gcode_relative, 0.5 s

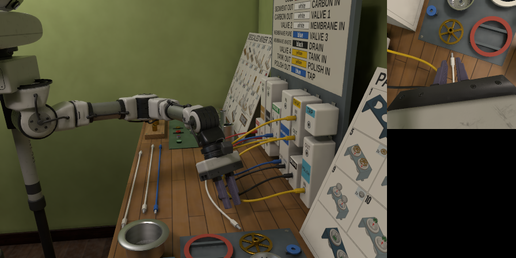R 785 -227 66, 25 -43 -87, -86 -51 1, 20. Base. Camera 659 -950 505, 5 95 -31, 100 -6 -4

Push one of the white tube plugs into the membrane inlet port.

G91 G1 X2.2 Y-1.1 Z-34.0 A0.0 B0.0 C0.0 S23.4
